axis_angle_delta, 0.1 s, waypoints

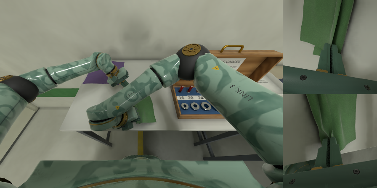R 315 23 34, 26 -45 -85, 24 -83 51, 3. L 514 76 34, -8 -53 -84, -22 83 -51, 3. Base. Head 0 54. Camera 148 0 480, 58 0 -81, 0 -100 0

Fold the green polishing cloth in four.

right position: -0.4 1.0 -0.5; rotation: -1.00 0.03 0.00 1.0; gripper: 0.4
left position: -0.3 0.9 -0.5; rotation: -1.00 0.03 0.00 1.0; gripper: 0.5
base: 0.0 0.1 0.0
head: 1.0 -0.1
